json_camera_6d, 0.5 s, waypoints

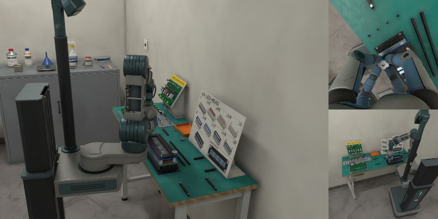R -94 124 1619, -2 93 36, 55 31 -78, 18, tips 0 -19 156, 19 0 156, 0 19 156, -18 0 157. Base. Camera 792, 3 -93 -36
{"arm": {"position": [-0.094, 0.124, 1.619], "rotation": [0.837, -0.177, 0.517, 0.546, 0.309, -0.779], "gripper": 0.018, "thumb": [0.000, -0.019, 0.156], "index": [0.019, 0.000, 0.156], "middle": [0.000, 0.019, 0.156], "ring": [-0.018, 0.000, 0.157]}, "base": [0.000, 0.000, 0.000]}

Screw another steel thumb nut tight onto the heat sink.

{"arm": {"position": [-0.093, 0.123, 1.620], "rotation": [0.031, -0.360, 0.932, 0.999, 0.034, -0.021], "gripper": 0.027, "thumb": [0.000, -0.023, 0.157], "index": [0.023, 0.000, 0.157], "middle": [0.000, 0.023, 0.156], "ring": [-0.023, 0.000, 0.157]}, "base": [0.001, 0.000, -0.001]}
